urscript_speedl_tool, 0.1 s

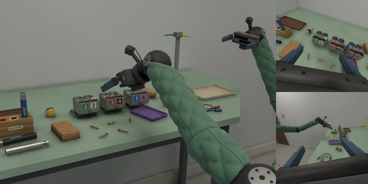R 442 236 1521, -67 7 -74, -74 -15 65, 110. L -62 338 1148, -61 52 60, 73 6 68, 110. Camera 497, 1 30 95, 100 -2 0

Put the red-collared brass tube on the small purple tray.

speedl(in_tool([0.000, 0.000, 0.001, 0.00, 0.00, 0.00]), a=5) # right
rq_move(0) # right
speedl(in_tool([0.064, 0.129, 0.113, 0.04, -0.23, -0.28]), a=5) # left
rq_move(0) # left
